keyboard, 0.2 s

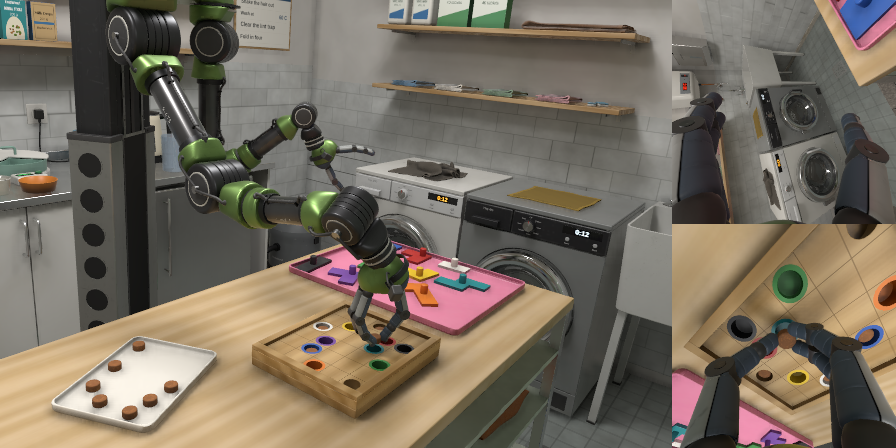R 108 482 926, -1 100 1, -96 -1 -28, 11, tips 0 -14 144, 12 13 146, -12 15 146. L 90 354 1719, 90 44 3, -44 90 -1, 126, tips 0 75 145, 12 -74 147, -12 -74 147. Base. Camera 548, 2 29 96, 100 -7 0

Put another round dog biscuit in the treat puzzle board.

R> d23 f4 w4 e1 x11 thumb 0 -1 1
